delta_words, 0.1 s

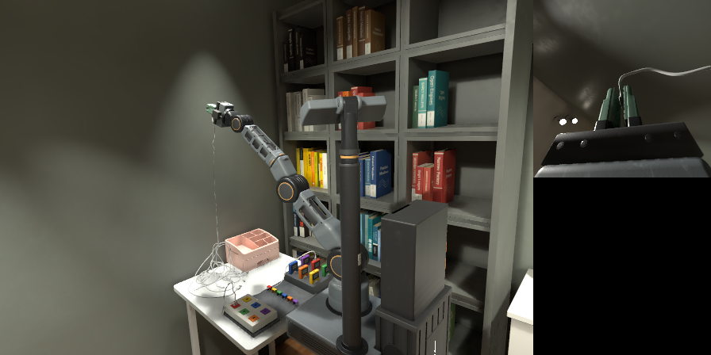R -235 -71 1349, -72 -39 57, -30 92 25, 10. Base. Camera 762, -1 18 98, 100 6 0

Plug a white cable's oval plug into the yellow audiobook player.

R left 1 up 24 tipaway 0 close 10 B500500500
